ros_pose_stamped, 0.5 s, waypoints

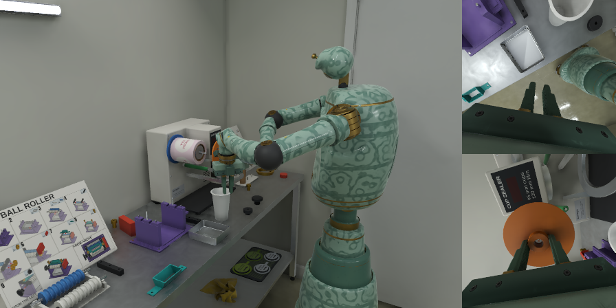R 547 19 1056, 96 -28 -7, -6 5 -100, 39. L 471 232 975, 0 0 -100, -85 -52 0, 16. Base. Camera 120 1532 1520, 24 -93 -28, -97 -25 -1
right_pose: {position: {x: 0.5471, y: 0.0185, z: 1.0565}, orientation: {x: -0.430, y: 0.591, z: -0.538, w: 0.420}}
right_gripper: {position: 0.0392}
left_pose: {position: {x: 0.4710, y: 0.2325, z: 0.9747}, orientation: {x: 0.873, y: -0.488, z: 0.001, w: 0.001}}
left_gripper: {position: 0.0155}
base: {forward: 0.0000, left: 0.0000, turn_left: 0.000}

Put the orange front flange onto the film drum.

right_pose: {position: {x: 0.5886, y: 0.0416, z: 1.0565}, orientation: {x: -0.429, y: 0.556, z: -0.560, w: 0.438}}
right_gripper: {position: 0.0294}
left_pose: {position: {x: 0.4712, y: 0.2324, z: 0.9748}, orientation: {x: 0.873, y: -0.488, z: 0.005, w: 0.003}}
base: {forward: 0.0000, left: -0.0002, turn_left: 0.001}
